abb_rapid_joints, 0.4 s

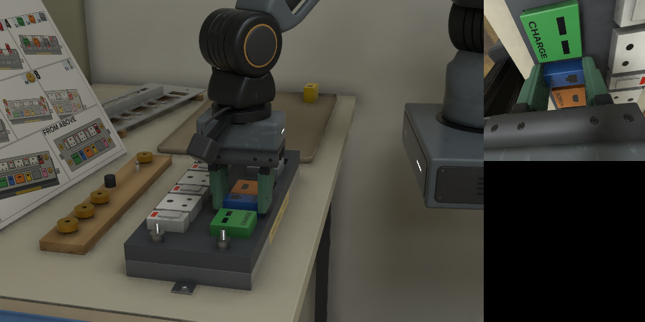R joints -45 42 86 0 52 -38, 428 373 63, 0 0 -100, 99 -12 0, 44. Torso joints 475. Base. Camera 345 1098 381, 11 -93 -35, -99 -11 -1
MoveAbsJ [-45.2,42.1,85.6,0.4,52.3,-38.1], vmax, fine, tool0;
g_MoveTo 43.7;
Set_torso [475.4];
Set_base [0.0,0.0,0.0];

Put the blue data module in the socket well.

MoveAbsJ [-45.2,43.4,85.5,0.4,51.3,-38.1], vmax, fine, tool0;
g_MoveTo 33.7;
